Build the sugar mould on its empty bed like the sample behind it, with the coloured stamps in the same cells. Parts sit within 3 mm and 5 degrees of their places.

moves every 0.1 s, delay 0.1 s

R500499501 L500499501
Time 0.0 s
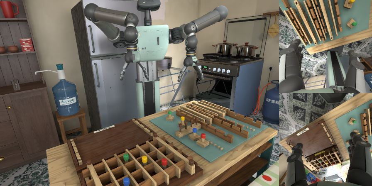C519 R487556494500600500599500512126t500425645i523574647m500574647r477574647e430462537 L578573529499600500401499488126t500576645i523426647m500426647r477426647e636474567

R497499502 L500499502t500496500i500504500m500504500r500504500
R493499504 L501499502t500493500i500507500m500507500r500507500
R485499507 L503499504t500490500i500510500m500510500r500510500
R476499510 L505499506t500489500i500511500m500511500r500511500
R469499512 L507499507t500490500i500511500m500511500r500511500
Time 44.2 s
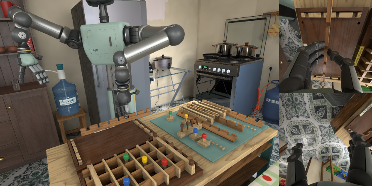C519 R350549474500600500597500476126t500425645i523574647m500574647r477574647e316458537 L471602464495599509547510412002t500511644i523491646m500492646r477492646e541503470

L473512499
L473520499
L481520499500500501500
L491516500
L499509501
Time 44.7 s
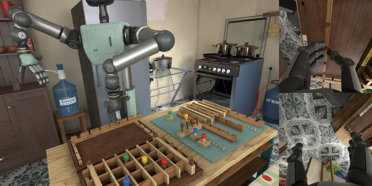C519 R350549474500600500597500476126t500425645i523574647m500574647r477574647e316458537 L458611463495599509551510414002t500511644i523491646m500492646r477492646e529509465

L501503501
L501500501
hold
hold
hold
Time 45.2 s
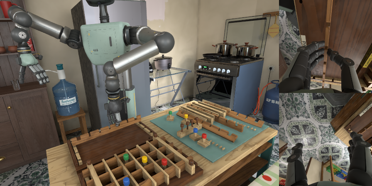C519 R351549474500600500597500476126t500425645i523574647m500574647r477574647e316458537 L458612463495599509551510414002t500511644i523491646m500492646r477492646e528510465

hold
L502499501
hold
hold
hold
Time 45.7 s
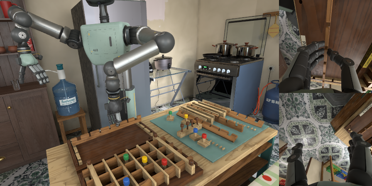C519 R351549474500600500597500476126t500425645i523574647m500574647r477574647e316458537 L458612463495599509550510414002t500511644i523491646m500492646r477492646e528510465

L500500500
L500503501
L500505501501500500500
L500505501
L500504501501501500500
L499504501
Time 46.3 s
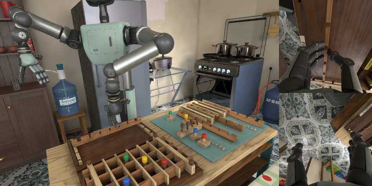C519 R351549474500600500597500476126t500425645i523574647m500574647r477574647e316458537 L458615463495599510550511414002t500511644i523491646m500492646r477492646e528511465

L498503500501500499500
L497502499
L498502499499500500500
L500504500499500501500
L500505501499500502500e503501501
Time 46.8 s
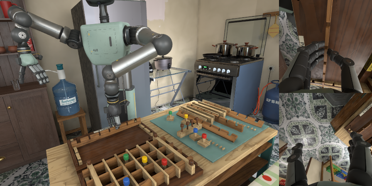C519 R351549474500600500597500476126t500425645i523574647m500574647r477574647e316458537 L457617462496599511550512414002t500511644i523491646m500492646r477492646e525513464

L500505501499500502500e502502501
L501504501499500502500e502501501
L501504501499500502500
L501503501
Lt500478489i500512494m500514493r500514493
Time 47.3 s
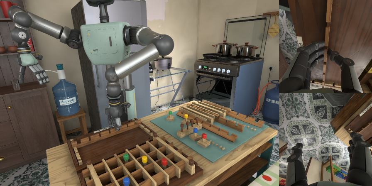C519 R351549474500600500597500476126t500425645i523574647m500574647r477574647e316458537 L457619462492599509549512414002t500511644i523491646m500492646r477492646e527513465

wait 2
L500501501t500488495i500506498m500507497r500507497
Lt500499500i500500501m500500501r500500501
L500499501t500501500m500499500r500499500
L500498501i500499500
L500493501t500501499m500499499r500499499
L502485500i500499499
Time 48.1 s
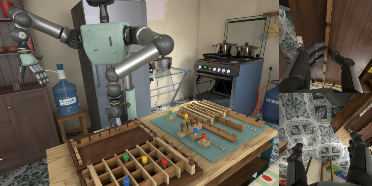C519 R351549474500600500597500476126t500425645i523574647m500574647r477574647e316458537 L457619462492599509549512414006t500513645i523490647m500490647r477490647e528513465

L508475501t500504500i500495500m500495500r500495500
L514470502t500508500i500492500m500492500r500492500
L517478503499502500500t500506500r500492500
L518489503499506500500t500504500
L521496503500508500500
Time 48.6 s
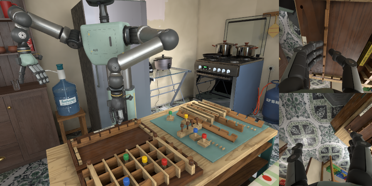C519 R351549474500600500597500476126t500425645i523574647m500574647r477574647e316458537 L462608463492599508548511413017t500519644i523483646m500484646r477484646e534507467

L526498503500510500500
L536499505499512499500
L547500507499514499500
L553500508500515500500e539493527
L554499508500515500500e538492530
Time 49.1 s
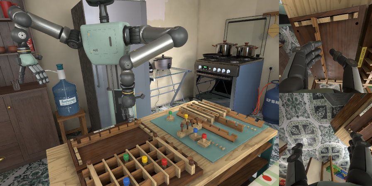C519 R350549474500600500597500476126t500425645i523574647m500574647r477574647e316458537 L480607465495600508530510405021t500520644i523481646m500482646r477481646e548505475

L554499508499515500500e536494533
L554499508499516500500
L553500508499516499500
L554500508499516499500
L554499508500516500500
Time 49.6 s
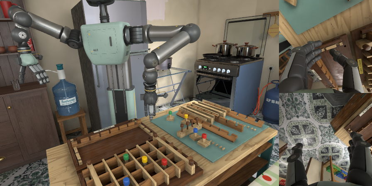C519 R351549474500600500597500476126t500425645i523574647m500574647r477574647e316458537 L509607468497600508501508400021t500520644i523481646m500482646r477481646e569502495

L554499509500515500500
L554499508499515499500
L553499508499516499500
L554500508499516500500
L554500508499516500500
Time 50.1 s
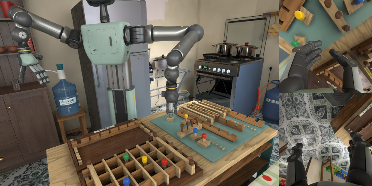C519 R351549474500600500597500476126t500425645i523574647m500574647r477574647e316458537 L539607472499600507472506404021t500520644i523481646m500482646r477481646e581503518

L554499509499516499500e507503533
L552499509499516499500e505504529
L554499508499516500500e504502527
L553499508499516500500e502501520
L553499508499516499500e502500515
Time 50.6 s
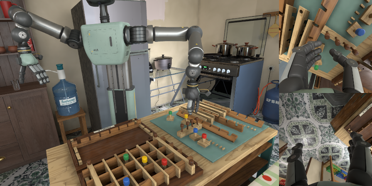C519 R351549474500600500597500476126t500425645i523574647m500574647r477574647e316458537 L569607476501600505445504416021t500520644i523481646m500482646r477481646e585504536

L552499507499516499500e501499510
L548499508499517500500e501499507
L541499507499517500500e500499505
L531501507499516499500
L521501504499514499500
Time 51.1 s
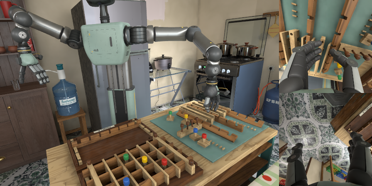C519 R351549474500600500597500476126t500425645i523574647m500574647r477574647e316458537 L596608479502600502423503437021t500520644i523481646m500482646r477481646e585503543

L522504504499509499500
L526508504499504500500
L526515505500501500500
L523520504
L514518503
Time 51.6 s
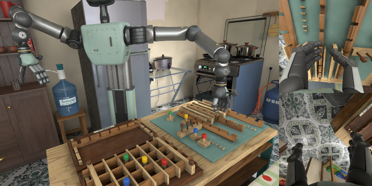C519 R351549474500600500597500476126t500425645i523574647m500574647r477574647e316458537 L610612481503600501414503448021t500520644i523481646m500482646r477481646e585503540

L506512502
L501505502
hold
hold
L499499501
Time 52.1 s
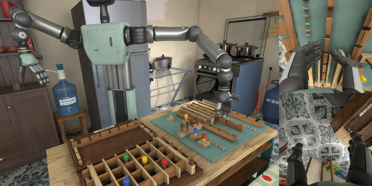C519 R351549474500600500597500476126t500425645i523574647m500574647r477574647e316458537 L614619482503600501414503448021t500520644i523481646m500482646r477481646e585503536

hold
hold
L498499501
hold
L498499501
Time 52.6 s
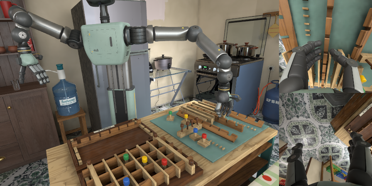C519 R351549474500600500597500476126t500425645i523574647m500574647r477574647e316458537 L614619481503600501414503448021t500520644i523481646m500482646r477481646e585503536

hold
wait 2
L499504501e499497493
L499509501
L500510501500501499500
L500508501
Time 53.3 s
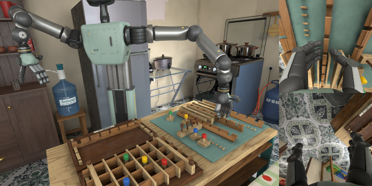C519 R351549474500600500597500476126t500425645i523574647m500574647r477574647e316458537 L613621481503600501414503448021t500520644i523481646m500482646r477481646e584503534

L500505501
L500502502
hold
L499499501
hold
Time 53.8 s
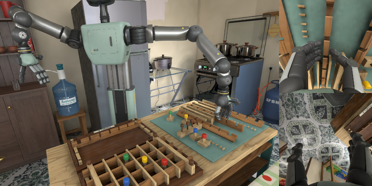C519 R351549474500600500597500476126t500425645i523574647m500574647r477574647e316458537 L614624482503600501414504449021t500520644i523481646m500482646r477481646e584503532

hold
Lt500499500i500501500m500501500
Lt500496500i500505500m500504500r500504500
hold
Lt500496500i500505500m500504500
Lt500496500i500505500m500504500r500504500
Lt500496500i500505500m500504500r500504500
Lt500501500i500501500m500504500
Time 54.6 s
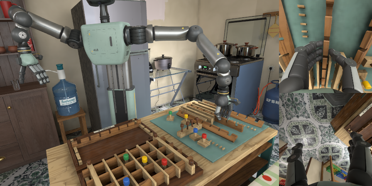C519 R351549474500600500597500476126t500425645i523574647m500574647r477574647e316458537 L614624481503600501414504449013t500516645i523486647m500486646r477485646e584503532

Li500499499m500499500r500504500
Lt500495499i500503499m500501500r500501500
Lt500485494i500509497m500506498r500505498
Lt500476488i500514495m500512495r500510495
Lt500475486i500515494m500513494r500512494
L499498501t500476487
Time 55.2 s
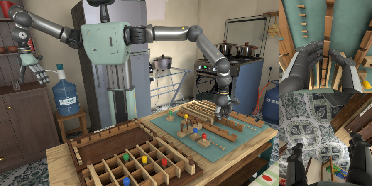C519 R351549474500600500597500476126t500425645i523574647m500574647r477574647e316458537 L614624481503600501414504449009t500515644i523488646m500488646r477488646e584503532

L499492501m500513495r500512495
L499484501t500477488e502494506
L499472502
L497461503
L491458501
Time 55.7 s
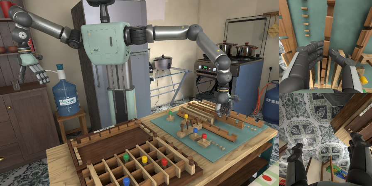C519 R351549474500600500597500476126t500425645i523574647m500574647r477574647e316458537 L614618482504600501414504449008t500514644i523489646m500488646r477488646e585501535

L485463501501499501500
L482476501501496501500
L480488501501493500500e500501505
L474496501501490500500e500504504
L466498501500488501500e499503504
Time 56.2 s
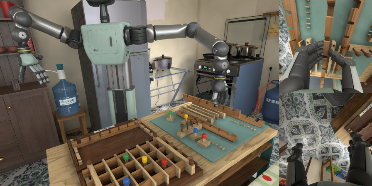C519 R351549474500600500597500476126t500425645i523574647m500574647r477574647e316458537 L606602482504600502417504444008t500514644i523489646m500488646r477488646e585498544

L456498501500487501500e501503503
L448498500501485500500e500502498
L445499500501484500500e500503494
L445499500501485500500
L447498499500485501500
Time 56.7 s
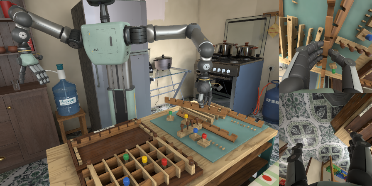C519 R351549474500600500597500476126t500425645i523574647m500574647r477574647e316458537 L582602482503600503434504425008t500514644i523489646m500488646r477488646e585499546

L445499500500484501500
L446499500501484501500
L447499500501485501500
L445499499501484500500
L446499500500484500500
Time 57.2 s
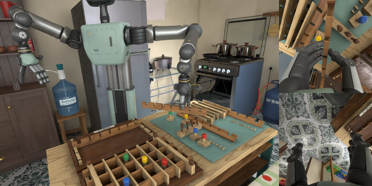C519 R351549474500600500597500476126t500425645i523574647m500574647r477574647e316458537 L553602481501600505458505409008t500514644i523489646m500488646r477488646e585500536

L445498500500484501500t500478489i500515494m500513494r500514494
L446498500500484501500
L446499500501484501500
L447499500501484501500e481504452
L446498499500484500500
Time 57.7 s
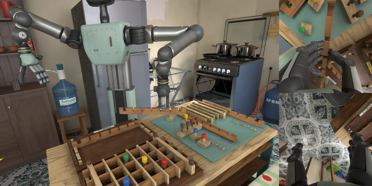C519 R351549474500600500597500476126t500425645i523574647m500574647r477574647e316458537 L524602481499600506486506401008t500514644i523489646m500488646r477488646e580503515

L447498498499485500500
L445499501500484501500
L445499500501484501500
L445499500501484501500e459504455
L448499500500484501500e457496459
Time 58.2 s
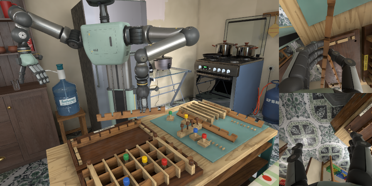C519 R351549474500600500597500476126t500425645i523574647m500574647r477574647e316458537 L494602480498600507515507401008t500514644i523489646m500488646r477488646e563506488

L452499500499483501500e458496465
L461500500500483501500e464500475
L471500501500484501500e474504484
L480501500500487501500e481504490
L479505500500492501500
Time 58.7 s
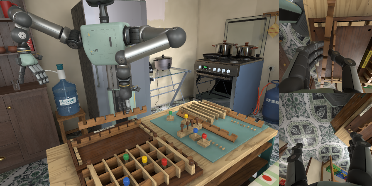C519 R350549474500600500597500476126t500425645i523574647m500574647r477574647e316458537 L471602480495600506544508410008t500514644i523489646m500488646r477488646e543506471

L474509500
L473516500
L477521500
L487518501
L496512501
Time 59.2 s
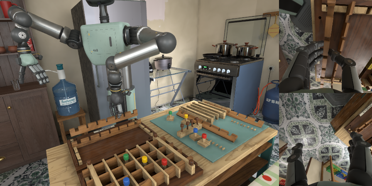C519 R350549474500600500597500476126t500425645i523574647m500574647r477574647e316458537 L458609479494600507550509414008t500514644i523489646m500488646r477488646e529512465

L501505501
hold
L501499501
hold
hold
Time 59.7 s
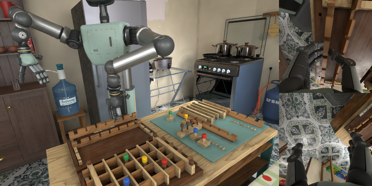C519 R351549474500600500597500476126t500425645i523574647m500574647r477574647e316458537 L457613480494600507550509414008t500514644i523489646m500488646r477488646e528514465

hold
L501499501
L502499501
hold
hold
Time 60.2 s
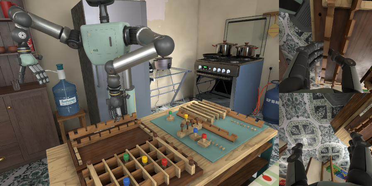C519 R351549474500600500597500476126t500425645i523574647m500574647r477574647e316458537 L457613479494600506550509414008t500514644i523489646m500488646r477488646e528514465

hold
L500500501500499500500
L500502501501499500500t500478490i500515493
L501504501501499499500
L501505501501499499500
L500504501502499500500
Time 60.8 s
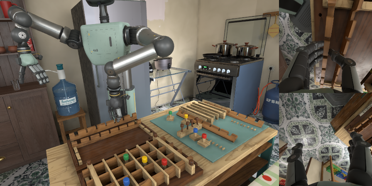C519 R351549474500600500597500476126t500425645i523574647m500574647r477574647e316458537 L457615480495600508551509415008t500515644i523489646m500489646r477488646e528515465

L498503500501499500500
L497502499
L498503500
L500504501500500501500
L500504501499500502500
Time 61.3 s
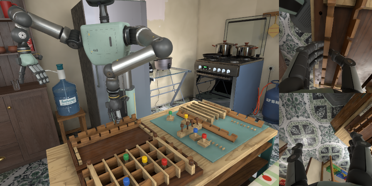C519 R351549474500600500597500476126t500425645i523574647m500574647r477574647e316458537 L456617479496599509552510415008t500515644i523489646m500489646r477489646e526516465

L501504501
L501505501499500502500
L501505501499500502500
L501503501
hold
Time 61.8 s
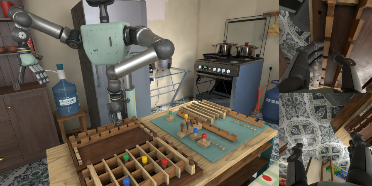C519 R351549474500600500597500476126t500425645i523574647m500574647r477574647e316458537 L456619479493599508552511415008t500515644i523489646m500489646r477488646e528518466

L501502501
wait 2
Lt500488495i500508497m500506498r500507497
L501501501t500499500i500501500m500501500r500501500
L501500501t500501500i500499500m500499500r500499500
L501498501
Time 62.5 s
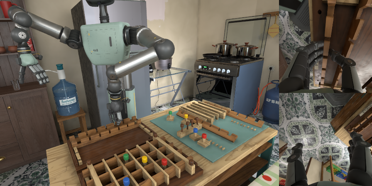C519 R351549474500600500597500476126t500425645i523574647m500574647r477574647e316458537 L456619479493599508552510415009t500515645i523489646m500488646r477488646e529518466

L501493500t500501500i500499500m500499500r500499500
L502487500
L509482502t500504500i500495500m500495500r500495500
L517483503500501500500t500505500i500493500m500494500r500494500
L521489503499505500500t500504500i500494500e517489506
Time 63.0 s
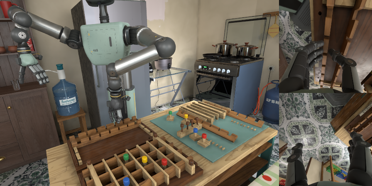C519 R350549474500600500597500476126t500425645i523574647m500574647r477574647e316458537 L458615479493599508552510415013t500517645i523487646m500486646r477486646e531516467

L524496503499508500500e519492508
L534499504499510500500m500498500e531494515
L544500505499511500500e539493522
L551500507499512500500
L555499507499513500500
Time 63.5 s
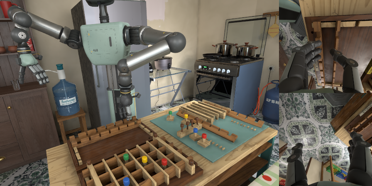C519 R350549474500600500597500476126t500425645i523574647m500574647r477574647e316458537 L474612481493600507539509408023t500521645i523481647m500481646r477481646e546511474

L555499507498513500500
L554500507498513500500
L555500508499513500500
L555500507499513500500
L553500507499513500500
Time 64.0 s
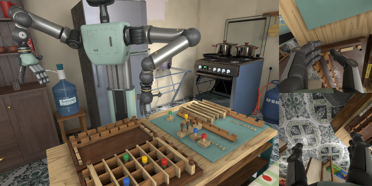C519 R351549474500600500597500476126t500425645i523574647m500574647r477574647e316458537 L504612484494600505516506401023t500521645i523481647m500480646r477481646e571507499

L553500507499513500500
L553500507499513500500
L554499507498514500500
L554499507498514500500e509494547
L554500507498513499500e507496543
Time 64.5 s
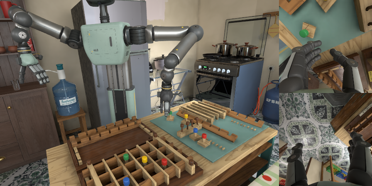C519 R351549474500600500597500476126t500425645i523574647m500574647r477574647e316458537 L533612487494600503491503400023t500521645i523481647m500480646r477481646e583502528

L553500507499513500500e504497537
L552499508499513500500
L553499507499513500500
L554500507498513499500
L552499506498513500500e500496516
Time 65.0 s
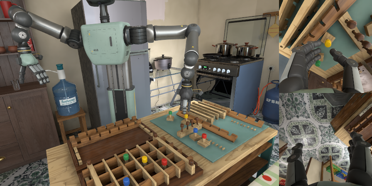C519 R351549474500600500597500476126t500425645i523574647m500574647r477574647e316458536 L563613490495600502468500405023t500521645i523481647m500480646r477481646e585500548

L553499508499513500500e500498512
L553499507498513500500e499498506
L554499507498513499500e500496502
L553499506498513499500e500496495
L552499507498513500500e500498491
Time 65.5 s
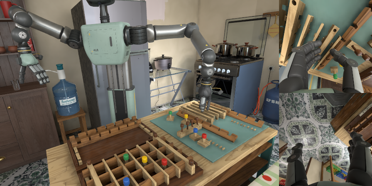C519 R351549474500600500597500476126t500425645i523574647m500574647r477574647e316458536 L593613493495600499446497416023t500521645i523481647m500480646r477481646e585498553

L552499507498513500500e501499488
L553499507499513500500e501503481
L553499506499513499500
L549498506498513499500
L543497505498512499500e499501472
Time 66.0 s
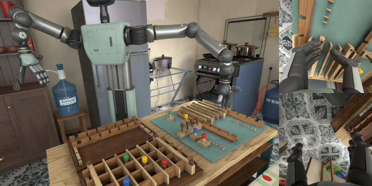C519 R351549474500600500597500476126t500425645i523574647m500574647r477574647e316458537 L622613496494600498427495432023t500521645i523481647m500480646r477481646e585498545

L533499505499510499500e498501472
L525501504499509499500
L521503503499507499500
L521510503499504499500
L521517502
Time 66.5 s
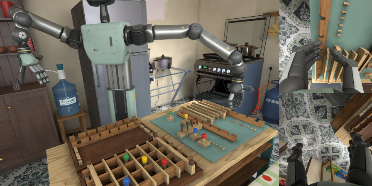C519 R351549474500600500597500476126t500425645i523574647m500574647r477574647e316458537 L640614498494600497416493447023t500521645i523481647m500480646r477481646e584500532

L514516501
L505512501
L500506502
hold
L499498501499500500500
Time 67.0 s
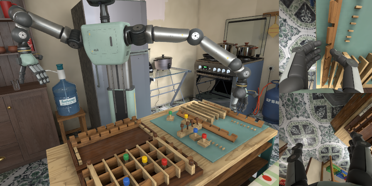C519 R351549474500600500597500476126t500425645i523574647m500574647r477574647e316458537 L646622499494600497415493448023t500521645i523481647m500480646r477481646e582508524

hold
hold
L498506499
L496512498
L493512498
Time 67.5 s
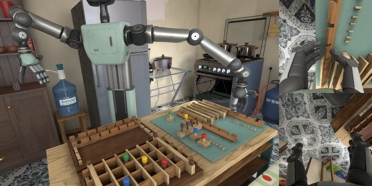C519 R351549474500600500597500476126t500425645i523574647m500574647r477574647e316458537 L646623498494600496415493448023t500521645i523481647m500480646r477481646e582509523

L493507498499501499500
L493504498
L494502499500500500500
L495499499
L495497498
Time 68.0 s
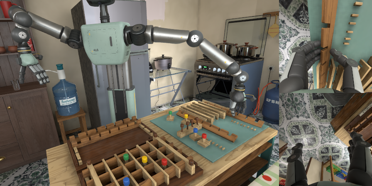C519 R351549474500600500597500476126t500425645i523574647m500574647r477574647e316458537 L643628497494600496415493448023t500521645i523481647m500480646r477481646e581510522

L496495499
L496494500
L496493500
L496492500
hold
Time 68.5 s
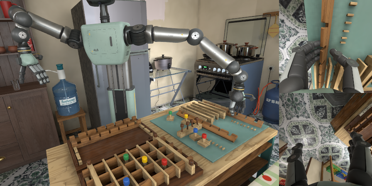C519 R351549474500600500597500476126t500425645i523574647m500574647r477574647e316458537 L641626496494600496415493448023t500521645i523481647m500480646r477480646e582507523

hold
hold
hold
L499498501
Lt500496500i500503500m500503500r500503500
Lt500495500i500505500m500504500r500505500
